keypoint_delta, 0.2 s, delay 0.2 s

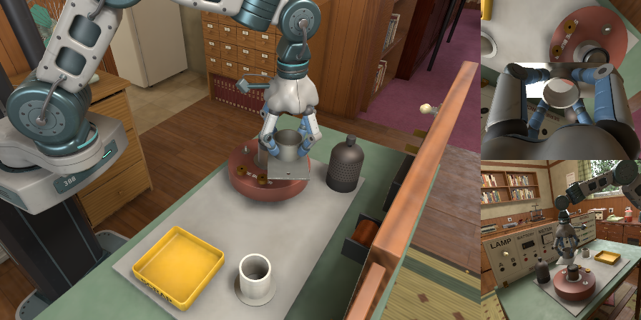R 94 408 571, 1 100 -1, 76 0 65, 62, tips 0 -40 156, 40 0 157, 0 41 157, -41 0 157. Camera 584, -2 63 78, 100 3 0

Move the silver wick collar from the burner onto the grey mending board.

R524512441497502558506499437t500511497i479501493m500478492r520501494
